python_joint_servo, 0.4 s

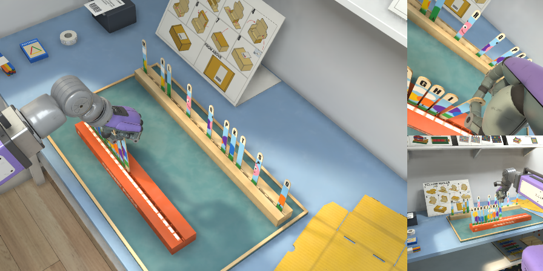R joints -16 103 19 -6 -70 7, 614 159 166, -6 -4 -100, 99 15 -6, 0, tips 18 40 103, 20 51 102, 7 33 70, -8 28 64, -17 31 56. Torso joints 523. Base. Camera 464 -601 1101, 27 58 -77, 92 -38 4
arm.servo_j([-0.281, 1.795, 0.019, -0.104, -1.219, 0.129])
arm.gripper.move(0.000)
arm.move_thumb(0.018, 0.040, 0.103)
arm.move_index(0.020, 0.051, 0.102)
arm.move_middle(0.007, 0.033, 0.070)
arm.move_ring(-0.008, 0.028, 0.064)
arm.move_little(-0.017, 0.031, 0.056)
torso.move(0.523)
base.move(0.000, 0.000, 0.000)

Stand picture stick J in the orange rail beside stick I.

arm.servo_j([-0.279, 1.772, 0.015, -0.100, -1.190, 0.131])
arm.move_thumb(0.020, 0.056, 0.093)
arm.move_index(0.023, 0.038, 0.091)
arm.move_middle(0.007, 0.033, 0.069)
arm.move_ring(-0.008, 0.029, 0.064)
arm.move_little(-0.016, 0.031, 0.057)
